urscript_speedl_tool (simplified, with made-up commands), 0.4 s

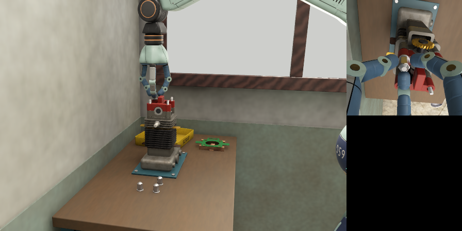R -58 177 997, 1 100 1, 83 -1 -56, 18, tips 0 -17 146, 16 9 147, -14 8 146. Base. Camera 411, 0 25 97, 100 -1 0

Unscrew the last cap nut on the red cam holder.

speedl(in_tool([0.000, 0.000, -0.015, 0.00, -0.01, 1.07]), a=5)
rq_move(220)
set_thumb([0.000, 0.000, 0.000])
set_index([0.000, 0.000, 0.000])
set_middle([0.000, 0.000, 0.000])
set_base([0.000, 0.000, 0.000])
